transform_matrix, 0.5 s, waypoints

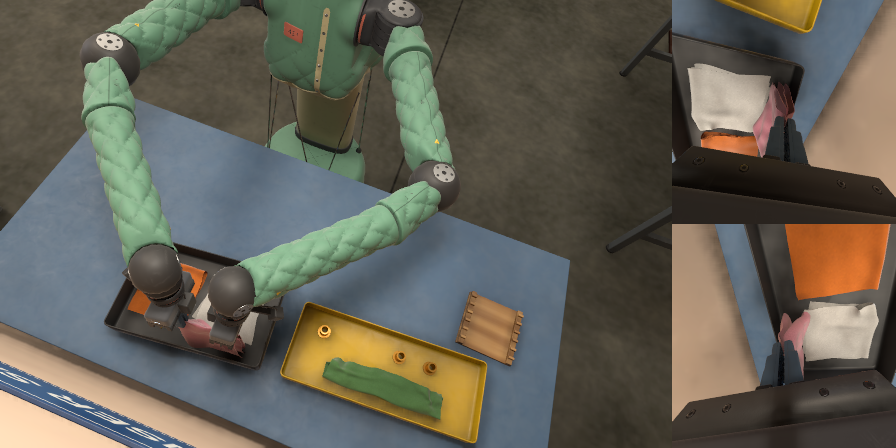R 1029 62 153, 18 9 -98, -97 -13 -19, 4. L 1018 174 153, 20 -7 -98, 98 10 19, 4. Base. Camera 1150 373 1089, -45 -8 -89, -35 93 9
right matrix: 0.141 -0.974 0.179 1.029 -0.988 -0.127 0.087 0.062 -0.062 -0.189 -0.980 0.153; gripper: 0.004
left matrix: -0.086 0.976 0.199 1.018 0.993 0.101 -0.068 0.174 -0.086 0.192 -0.978 0.153; gripper: 0.004
base: 0.000 0.000 0.000

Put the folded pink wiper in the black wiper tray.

right matrix: 0.145 -0.944 0.296 0.924 -0.988 -0.120 0.099 0.052 -0.058 -0.307 -0.950 0.075; gripper: 0.000
left matrix: -0.074 0.949 0.307 0.914 0.993 0.097 -0.061 0.163 -0.088 0.301 -0.950 0.075; gripper: 0.000
